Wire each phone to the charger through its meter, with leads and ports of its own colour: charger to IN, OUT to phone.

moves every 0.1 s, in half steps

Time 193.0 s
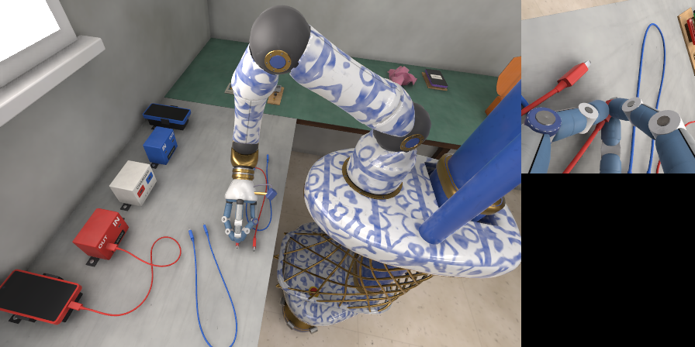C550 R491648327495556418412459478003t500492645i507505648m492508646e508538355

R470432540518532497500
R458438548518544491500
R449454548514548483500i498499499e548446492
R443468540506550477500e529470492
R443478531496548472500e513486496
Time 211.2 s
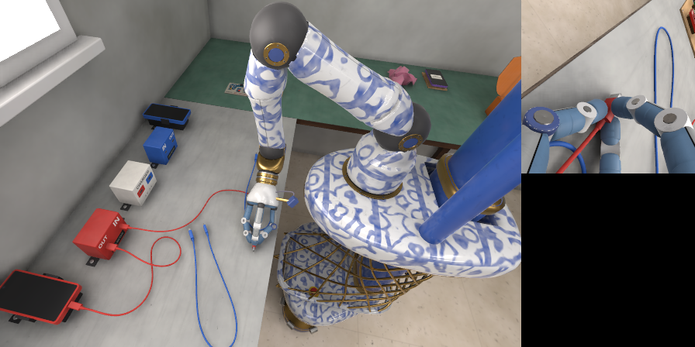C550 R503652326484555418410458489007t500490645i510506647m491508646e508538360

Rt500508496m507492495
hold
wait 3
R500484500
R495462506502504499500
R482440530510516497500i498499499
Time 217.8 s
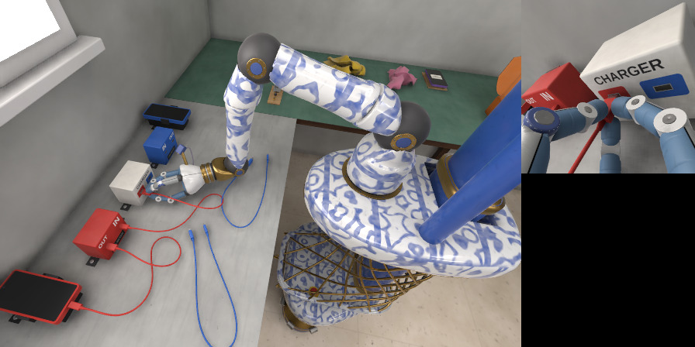C550 R428643357406512467496589544006t500491645i510506647m491508647e502557379

R494500500
hold
hold
hold
Rt500515493i490493494m514488489
Rt500516492m515487489
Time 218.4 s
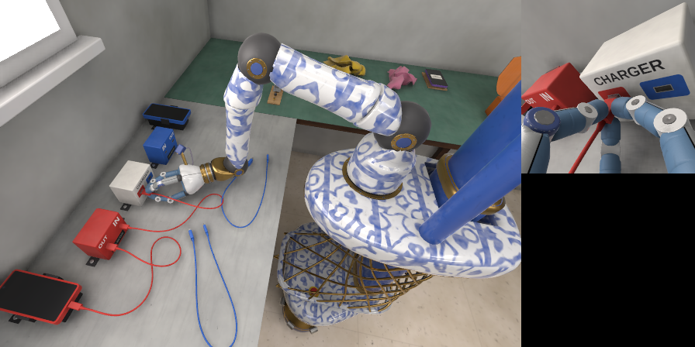C550 R428643357406512467496589544006t500492645i510506647m491508646e502557379

hold
Rt500514493i491494495
hold
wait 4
R496500499500504500500
R495500497500508500500
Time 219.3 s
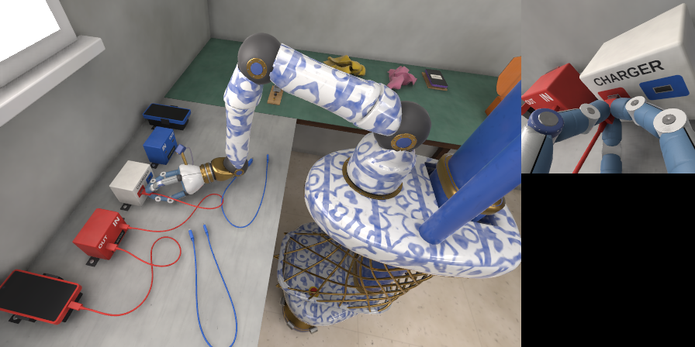C550 R428643357406512468496590544005t500493645i509506647m491509646e502557379

R493500496500512500500
R491500496500512500500
R489498499500510500500
R487498500500508500500
R485498500
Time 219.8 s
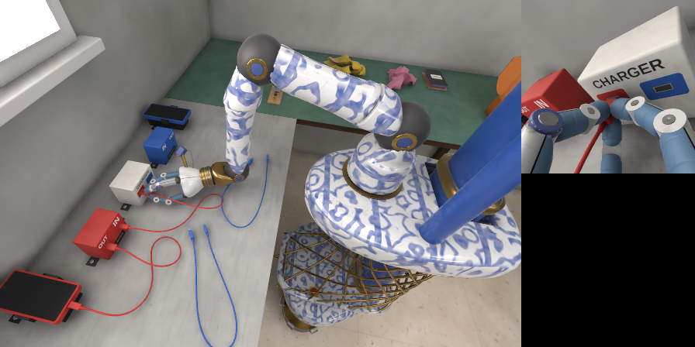C550 R427643357404512476500589545005t500493645i509506647m491509646e501556377

R484498503
R484498503
R484498503
hold
hold
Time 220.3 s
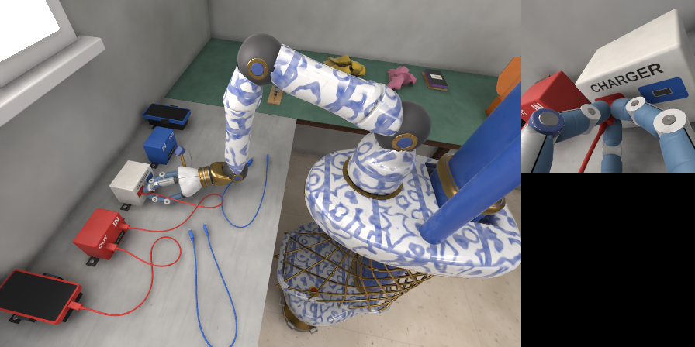C550 R426643357404512476500589545005t500494645i509507647m491510646e501556377

hold
R496500499t500507497i496497498m508492496
R504502499t500499500i499500500m501500500
R504504499i501500500m499500500
R504504499t500499499i501501499m499500499
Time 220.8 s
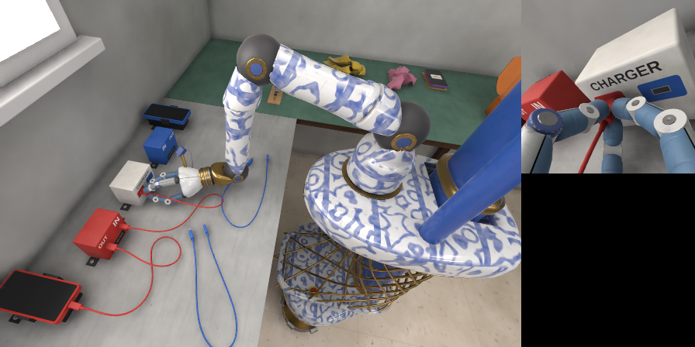C550 R427643357403512477500589545008t500492646i510507647m490511647e501557377

R503504497t500499499i502501499m498500499
Rt500498500i502502500m497501500
R503500503t500492500i505503500m494501500
R505498511t500490501i504502500m495500500
R510496520i504501500m497498500
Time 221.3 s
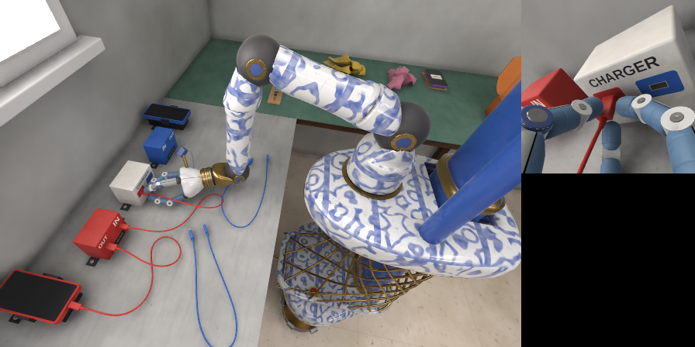C550 R428644358403512477500590545018t500484646i514510647m485512646e501557378

R516490525t500497501
R523478529e511476509
R528462531t500501500m500499500e517462510
R529446527e524446510
R528438519e529440508
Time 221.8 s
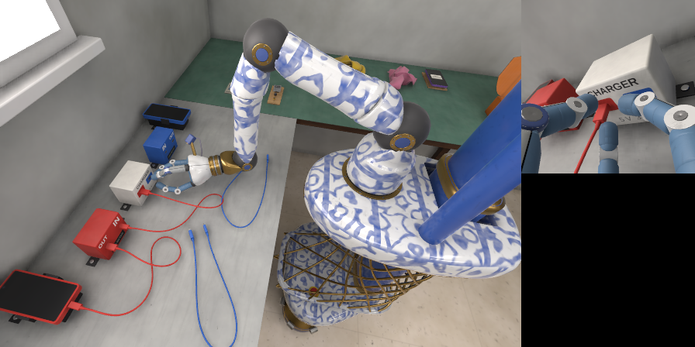C550 R433638364403512477500590545022t500481647i516510647m484510646e505549381

R528444511e528446502
R524456503
R515474500
hold
hold
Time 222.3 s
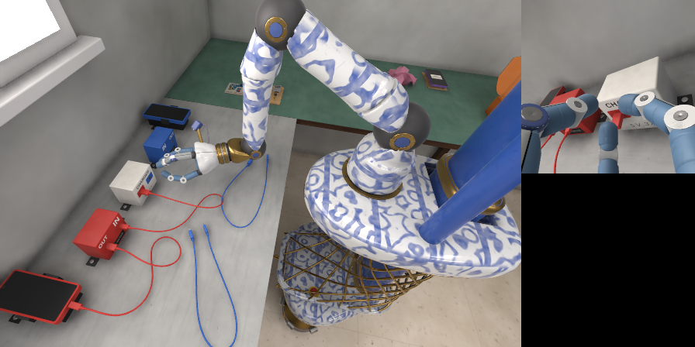C550 R439627366403512477500589545022t500481646i516510647m484509646e510540381

hold
R507498496506500498500t500499500i501500500m499500500
R516498489515500496500
R527496479530500489500
R537494470542502486500
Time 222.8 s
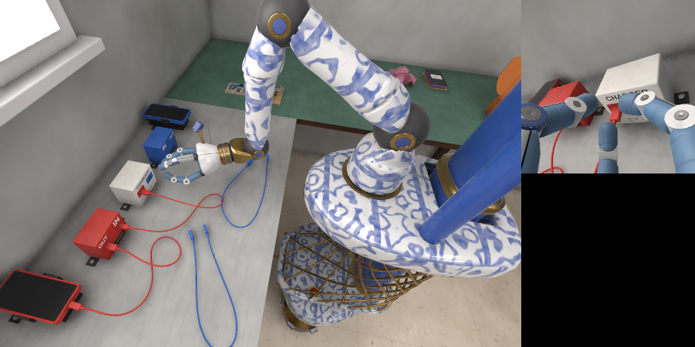C550 R442627364404518478503584554023t500480647i517510647m483509646e512536377

R543494462549504482500
R546494457550508479500
R545496454550510477500e547442405
R544500450548514473500
R542504444545518470500
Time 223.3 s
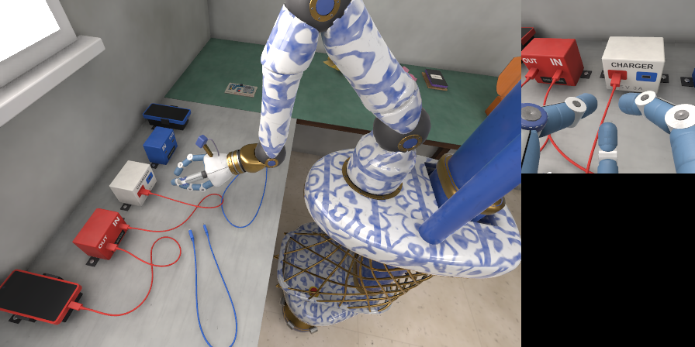C550 R453627354409541498521551583023t500480647i517510647m483509646e522521356

R543506440543522469500
R540508438540524467500
R537510435537524464500
R536512431535526463500
R534514430532526461500
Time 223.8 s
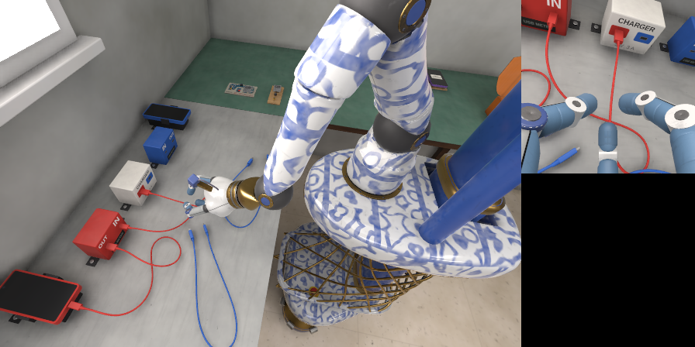C550 R464630340427560533548510587023t500480647i517510647m483509646e535517333

R532522430530526460500
R531530435527528457500
R527540444524526460500
R523544456519522465500
R515538473514516475500
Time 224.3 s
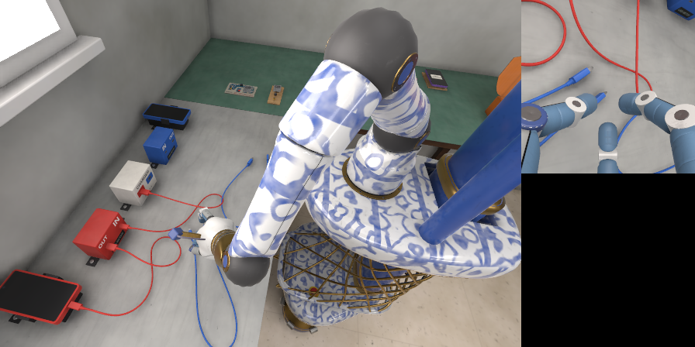C550 R471637326458569559562474574023t500480647i517510647m483509646e529529320

R508526483508510483500
R504514493
hold
hold
hold
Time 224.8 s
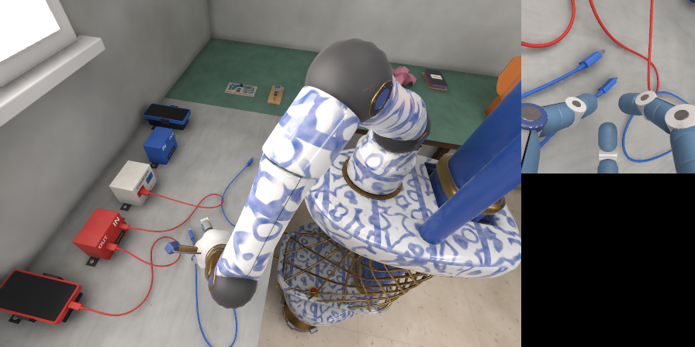C550 R473642323469570565563464569023t500480647i517510647m483509646e526534318

hold
hold
R496502509
R493506519500502500500
R489510528
R487514535500502500500
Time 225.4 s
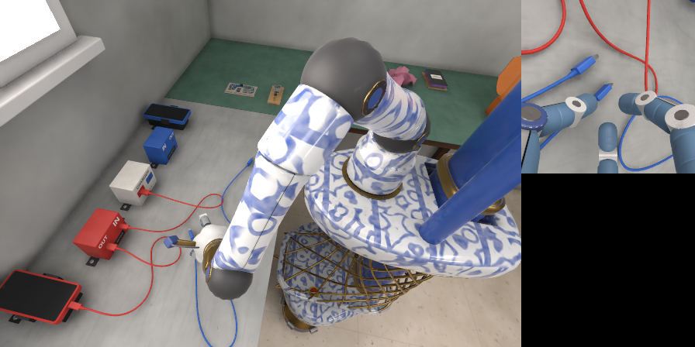C550 R472643327469569565564464568023t500480647i517510647m483509646e524534320

R488520537500502500500
R489524532500502500500
R494524521
R498522507
R500514500
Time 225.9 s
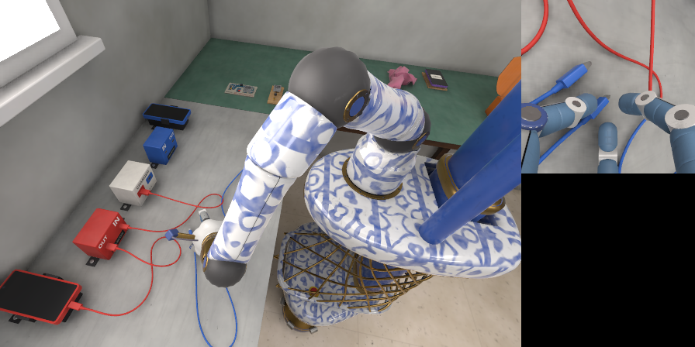C550 R470649333470569566565464567023t500480647i517510647m483509646e521537321

hold
hold
R500498500
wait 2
R500502500
R500506500
R499510498
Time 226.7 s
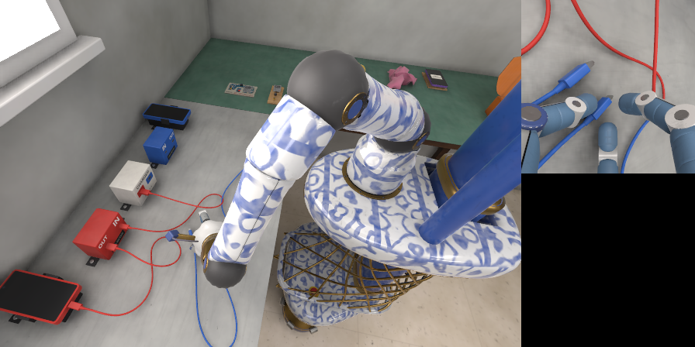C550 R470650332470569565565464567023t500480647i517510647m483509646e521538320

R499512498
R500512500
R502498501t500498501
hold
hold
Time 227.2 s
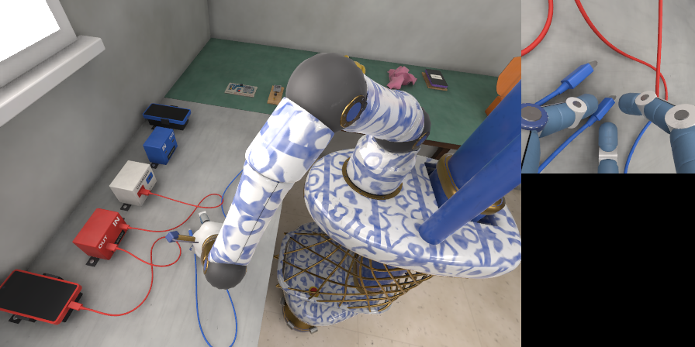C550 R470650332470569565565464568023t500481646i517510647m483509646e521539320

R500500500
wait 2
R500504500t500504500i496498500m503498500
R501506498t500505500i495497500m504498500
R501508498506500500500
R502508499512500505500t500504500i495497499m504498500
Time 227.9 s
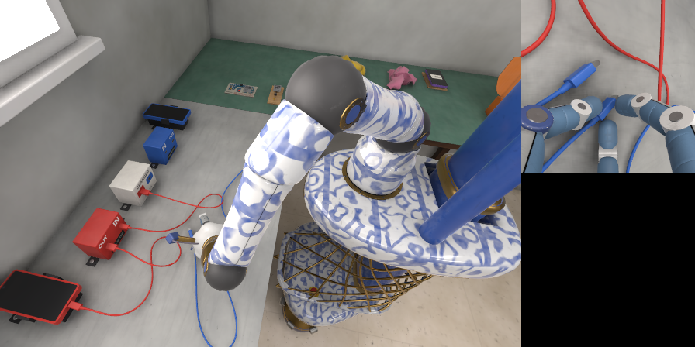C550 R469651332470568566565464567014t500486646i513508647m486508646e520540319

R502510499514500506500t500503501i495497500m504498501
R502512501514500506500t500503501i495497500m503498500
R502510501516502506500t500501501i496498500m504497500
R503510503516502506500t500497501i495497500m499498500
R503508503t500499500i497498498m502497498
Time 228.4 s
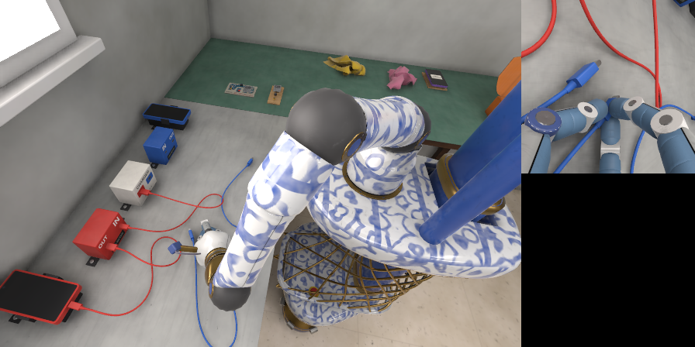C550 R470652331466557575567459562005t500491646i508505647m491508647e521546312

Rt500504498i492496495m506493495
Rt500508497i488494492m511491493
Rt500509496i487493491m513490492
Rm512490492
hold
Ri500500501
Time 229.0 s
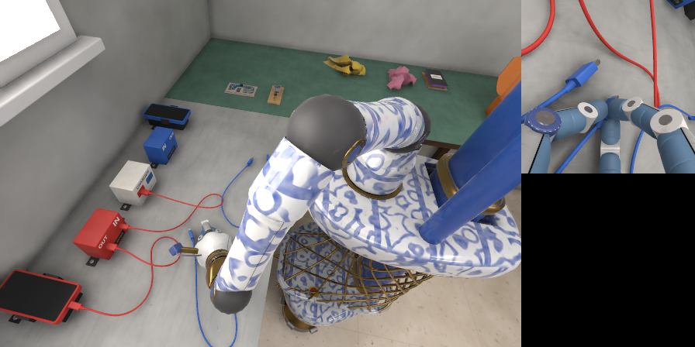C550 R470652331466556576568459561003t500491645i507504646m492507646e521547312

Rt500507497i499501501m507494496
hold
Rt500506497i497499500
Rm507492495
hold
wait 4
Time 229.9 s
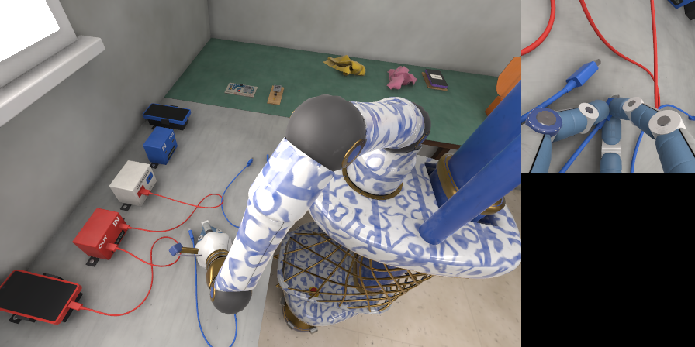C550 R470652331466556576568459561004t500492645i508505648m492508646e521547312

R501486502
R500462506498500499500
R500430527488494495500
R501412554477484494500
R498418586468474505500
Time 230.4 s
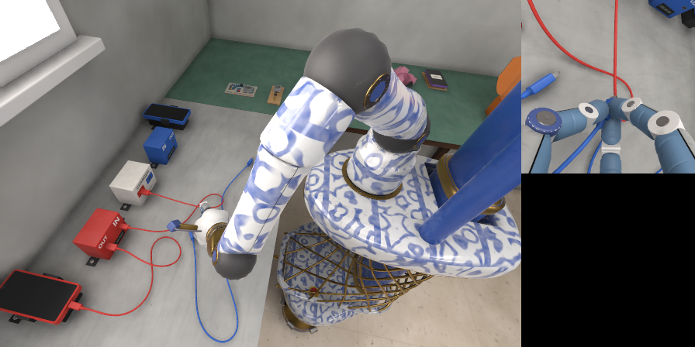C550 R470638339461565566561465571003t500492645i507505648m492508646e525532321

R497442605466470520500
R499466604471472527500
R501480596474476531500
R497490590472478531500e500474579
R492496588470478532500e475488616
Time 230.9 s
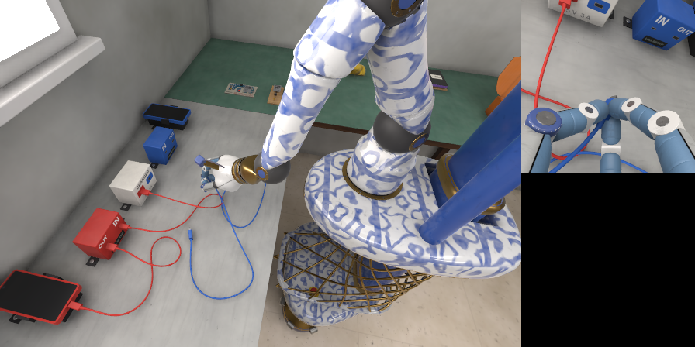C550 R468631363433564536547500588003t500492645i507504648m492508646e535514341

R485500584464478533500e461504638
R479502577458478535500e457520644
R475504570454478536500
R469510565450482535500
R466514560449486534500
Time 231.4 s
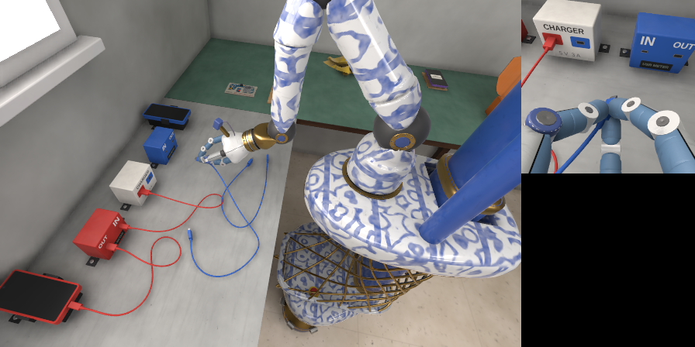C550 R462632381413548502527545585003t500492645i507504648m492508646e526519376

R460518555447488532500
R457520552447488532500
R454524551446488530500e479600606
R451530548448486528500
R447536540455484524500
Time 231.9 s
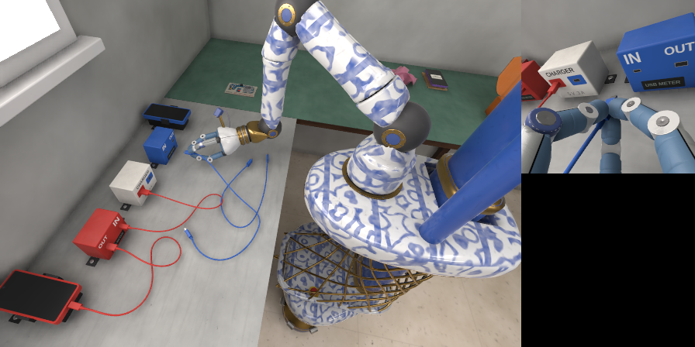C550 R451638393405521475503582557003t500492645i507504648m492508646e520542405

R449536534466484518500
R461530522477486513500
R474520512488490508500
R487508504
hold
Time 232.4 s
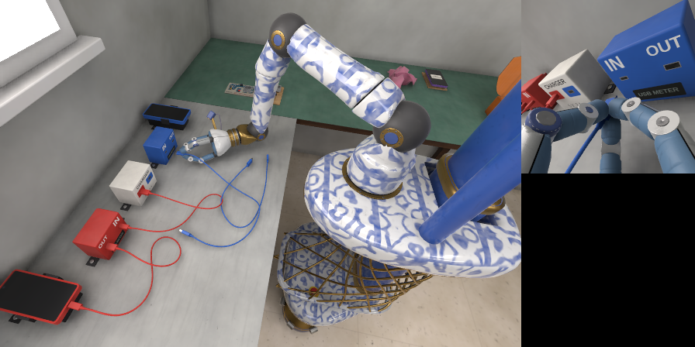C550 R444643396407509464492590544003t500492645i507504648m492508646e518558414

hold
hold
hold
hold
hold
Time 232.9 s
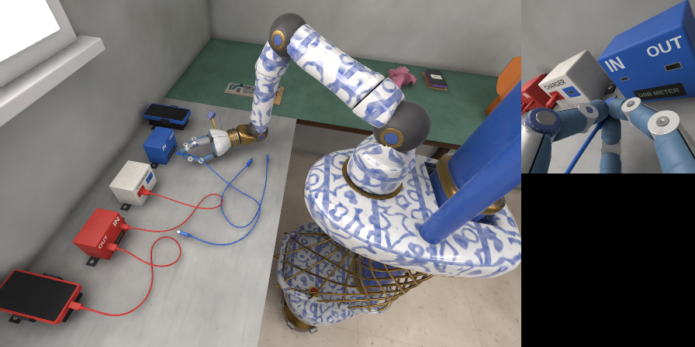C550 R444643396407509465492590544003t500492645i507504648m492508646e518558414

hold
hold
R494500502
R488500503501502502500
R481500506501504502500
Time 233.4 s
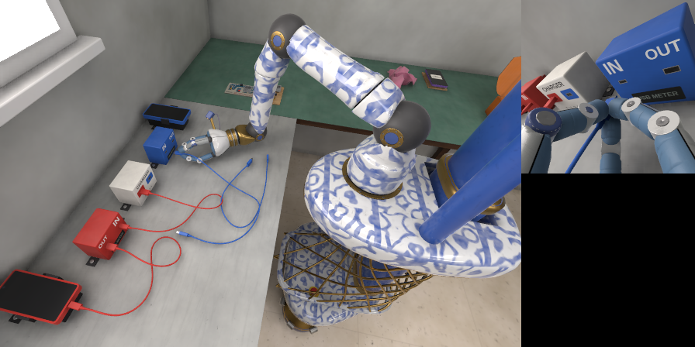C550 R443643397407508465492589544003t500492645i507504648m492508646e518559413

R477498507501506502500
R477498507
R480498504500504500500
R488498503
hold
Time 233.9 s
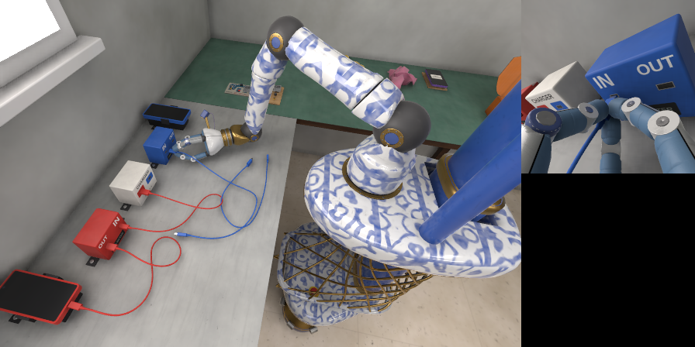C550 R438643398405508468493589544003t500492645i507504648m492508646e517560413

R500500500
hold
hold
hold
hold
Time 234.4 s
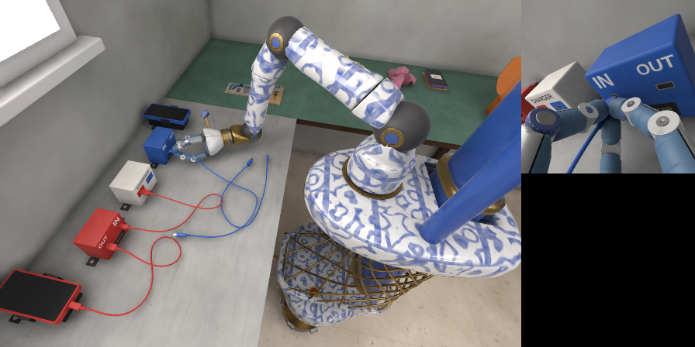C550 R438643398405508468493589544003t500492645i507504648m492508646e517560413

hold
R498500499
R495500497
R494502495
R495504497
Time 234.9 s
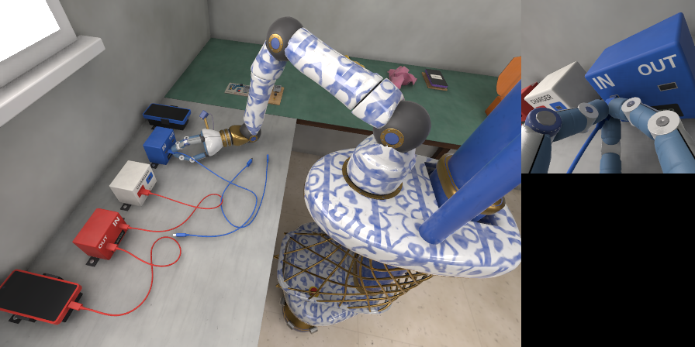C550 R437643398405508468493589544003t500492645i507504648m492508646e517560412

R495504497
R495502497
R495502497
R500500500
hold
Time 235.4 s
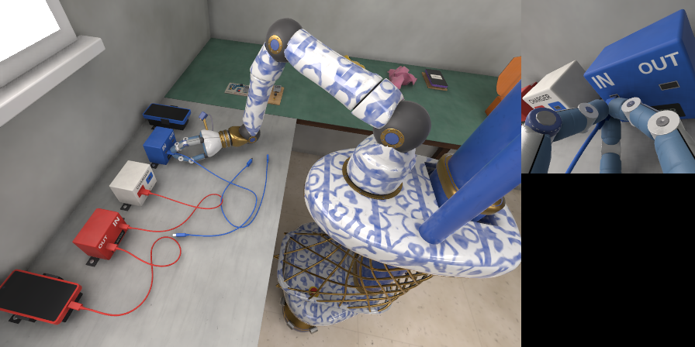C550 R437643397405508468493589544003t500492645i507504648m492508646e516561412

hold
hold
hold
hold
hold
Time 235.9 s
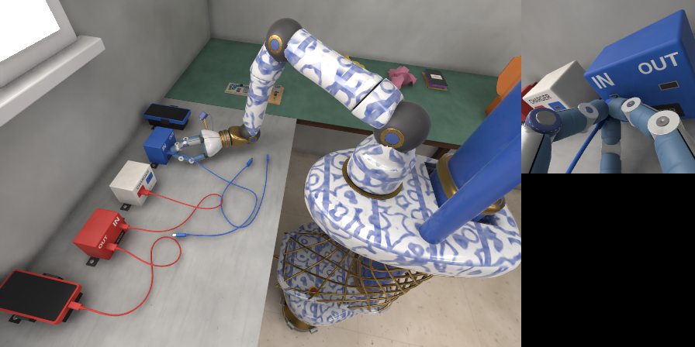C550 R437643397405508468493589544003t500492645i507504648m492508646e517561412

R498498501
R496498501
R494500500
R494500500
R494500500
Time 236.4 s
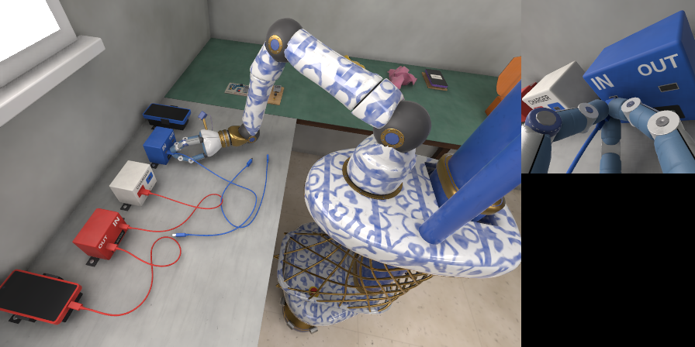C550 R436643397405508468493589544003t500492645i507504648m492508646e516561412

hold
hold
Rt500509496i496497495
Rt500516492i496497496m513488490
Ri496497496
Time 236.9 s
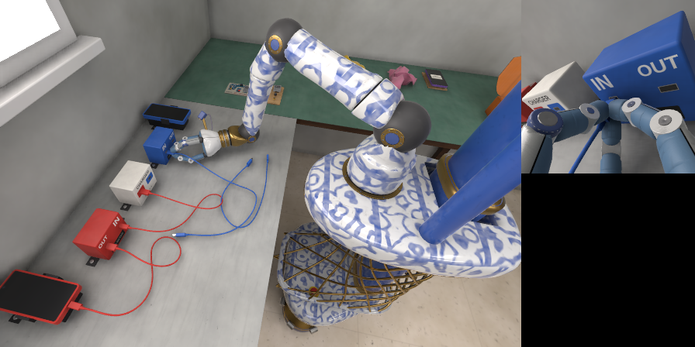C550 R436643397405508468493589544002t500494645i507504646m492509646e516561412

Ri494496494
Rt500513493i492494493m513485490
Ri489492491
Ri486490489
hold
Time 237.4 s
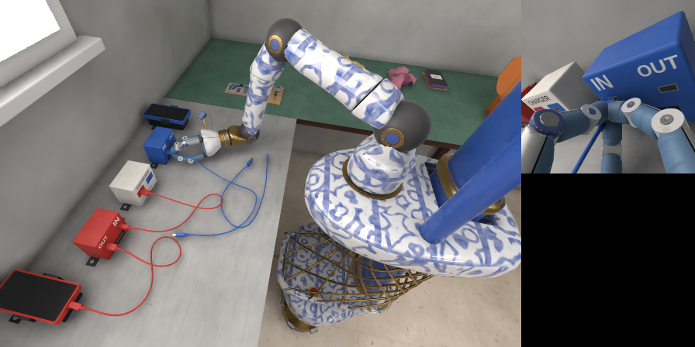C550 R436643398405508468493589544000t500494645i505503644m492509646e516561412

hold
R496500499498504501500i495498499
R495498497498506501500i492497498
R493498496498508501500i490496497
R491498496498510501500i487495494
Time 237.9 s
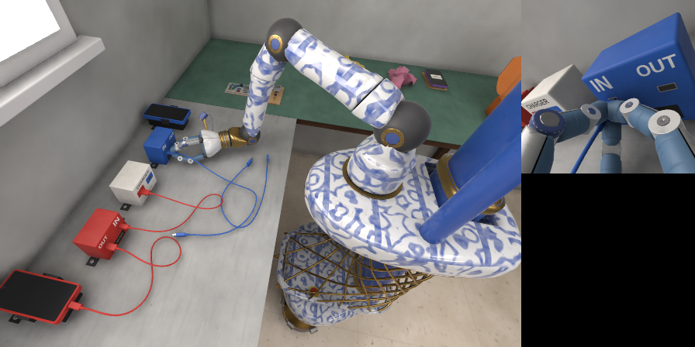C550 R436643398404507472494590544000t500494645i505502645m491509646e516561412

R487500498498508501500i485494491
R485498498499506502500i484494489
hold
R485500498500502500500
R485500498
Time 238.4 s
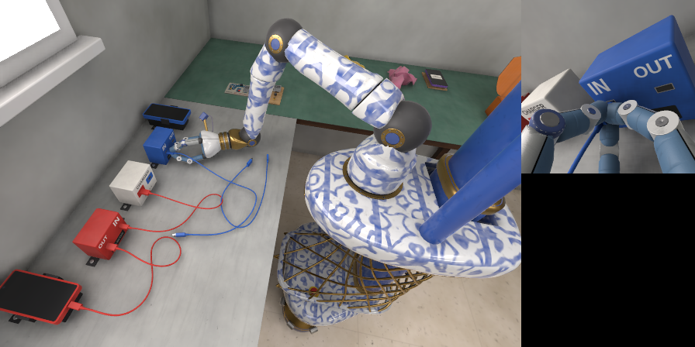C550 R435643398403507476496590543000t500494645i503502644m490507646e516561412

R485498498
hold
hold
R485500498
R485500500
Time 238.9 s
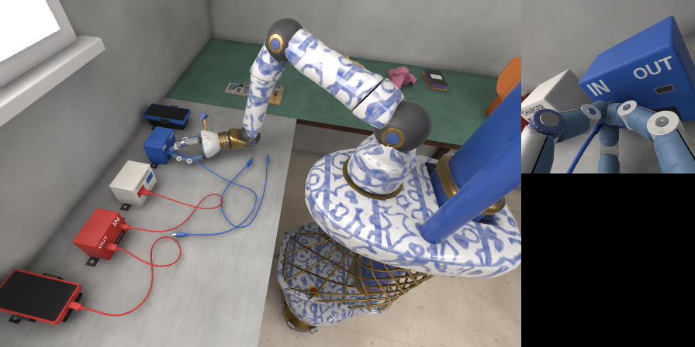C550 R435643398403507476496590543000t500494645i502501643m489507646e516561412

hold
R488500501
R488500501
R488500501
hold
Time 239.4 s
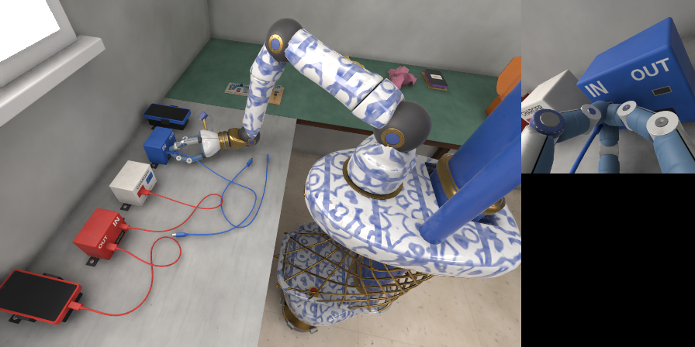C550 R435643399403507476496590543000t500494645i502501643m489507646e516561412

R487498500
hold
hold
hold
R487498500499500502500
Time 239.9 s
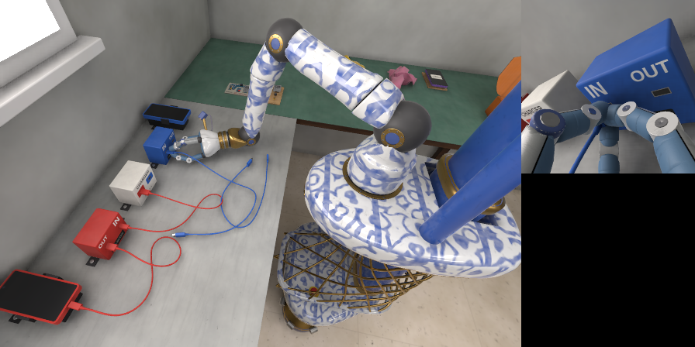C550 R435643399403507476496590543000t500494645i501502643m489507646e516561412

R485498500497500503500i501500500
Ri502499500
R485500498502502499500i503499500
R485500498508502498500i501498499
R485500498508500500500i499498499
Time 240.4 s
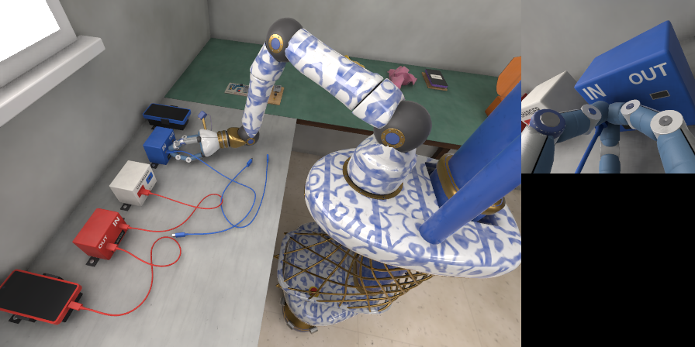C550 R434643399403508476496589545000t500494645i504504644m490508646e516560412

R485500498502500501500m514486490
R485498498496502501500
R486498496
hold
R486500496499500502500
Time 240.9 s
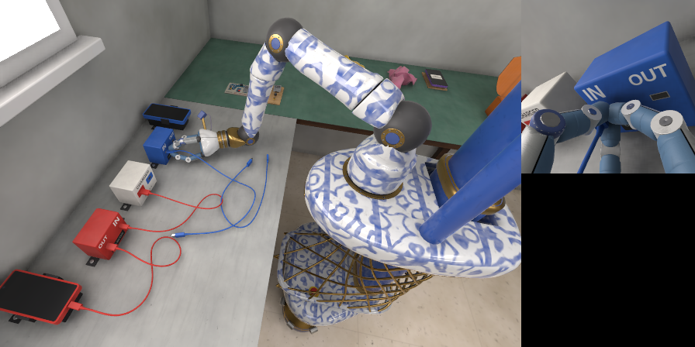C550 R434643399403507476496590544000t500495645i504504644m490509646e516560412

hold
hold
hold
hold
R488500493
hold
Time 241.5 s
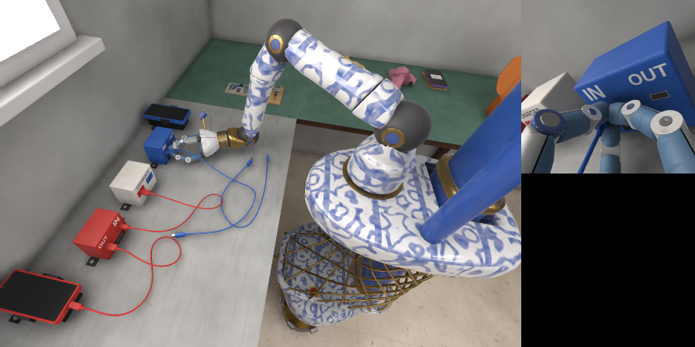C550 R434643399403507476496590543000t500495645i504504644m490509646e516561412

R487498491
R485498492500500500500
Ri498497498
Ri496495497m512487492
R486500494
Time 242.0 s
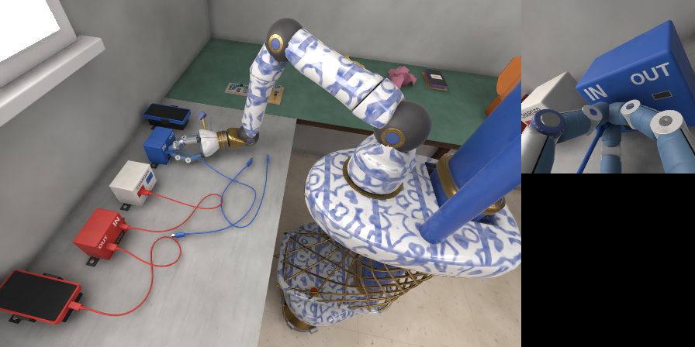C550 R434643399403507476496590543000t500495644i504503644m490509646e516561412

Ri495494497
Ri497496498
hold
R486500494500502500500
R488500493504508499500
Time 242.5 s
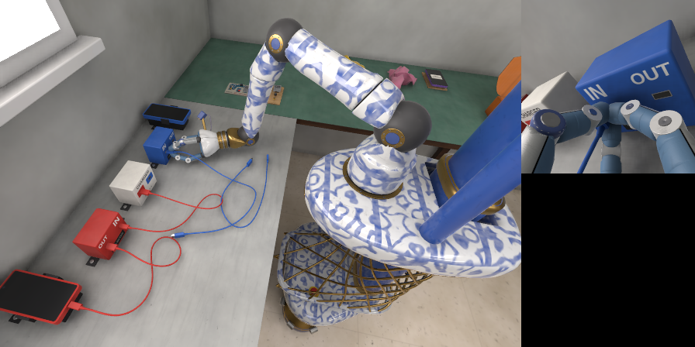C550 R434643399403507476496590543000t500495644i504503644m490509646e516561412

R490498493510512497500i498497498
R490498493512516497500
R491498492512518497500
R490500495510518497500
R490500495510514497500
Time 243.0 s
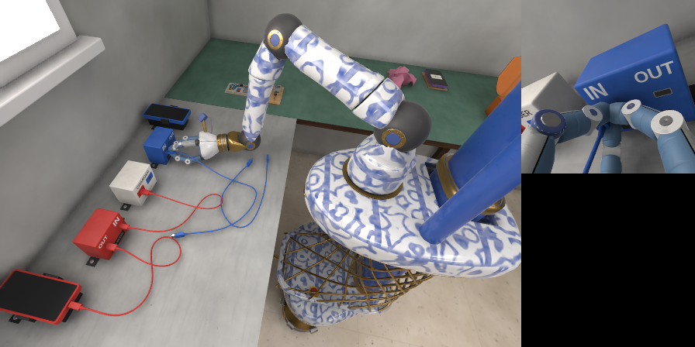C550 R434643398401512490505586551000t500496644i504504644m490510646e515557409

R489500497
R487500500502504499500
R487500500
hold
hold
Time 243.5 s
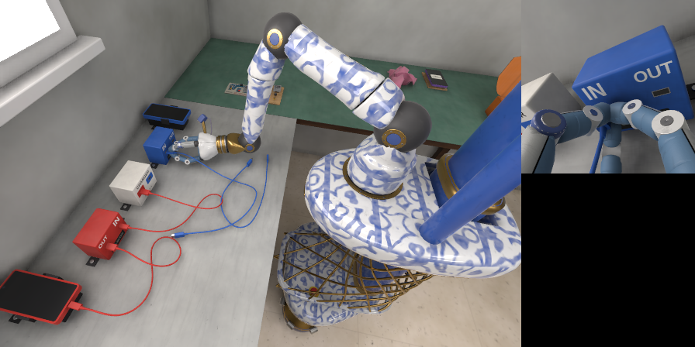C550 R434643398401513494508585553000t500496644i505505644m490510646e514556407

R489500497
R488498495
hold
R488498495
R488500493501500502500
